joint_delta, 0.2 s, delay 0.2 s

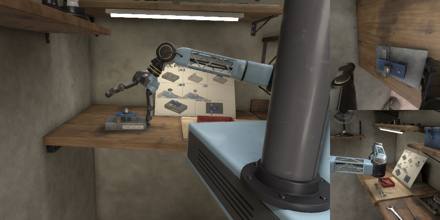R joints 34 97 99 100 95 -66 -17, 752 304 93, 9 58 -81, -13 -80 -59, 152, tips 0 -93 176, 30 108 169, 0 109 168, -30 110 167. Torso joints 537. Base. Camera -251 380 326, 94 -23 -24, -22 -97 4

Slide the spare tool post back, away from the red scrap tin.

R488525505503481545509470t500501500i500446518m500443519r500441519 B500500501
